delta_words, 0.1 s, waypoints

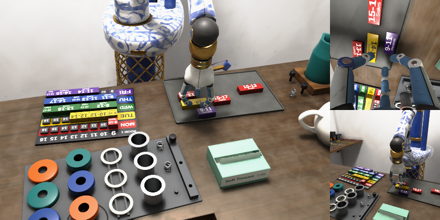R 109 638 767, 0 100 9, -14 9 -99, 38, tips 0 -36 146, 19 11 147, -20 11 147. Base. Camera 706, 1 66 75, 100 -1 0

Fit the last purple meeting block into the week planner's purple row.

R right 38 down 19 near 9 ccw 20 open 1t500499500i500500500m500500500 B500500500
